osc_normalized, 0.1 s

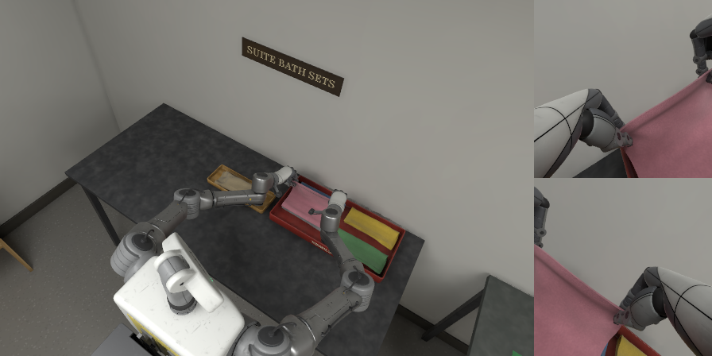R 884 -108 142, 48 7 -87, 87 13 48, 0, tips 17 42 136, 18 56 136, 7 49 68, -11 47 60. L 884 104 125, 44 -28 -85, -87 12 -49, 0, tips 17 -42 136, 18 -57 136, 7 -48 68, -11 -47 60. Base. Camera -121 -306 1433, 56 32 -77, 55 -83 6

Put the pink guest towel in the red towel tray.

[-0.016, 0.001, -0.012, 0.000, 0.000, 0.000, 1.00, 0.000, 0.000, 0.000, 0.000, 0.000, 0.000, 0.000, 0.000, 0.000, 0.000, 0.000, 0.000, -0.015, 0.000, -0.009, 0.000, 0.000, 0.000, 1.00, 0.000, 0.000, 0.000, 0.000, 0.000, 0.000, 0.000, 0.000, 0.000, 0.000, 0.000, 0.000, 0.000, 0.000, 0.000]
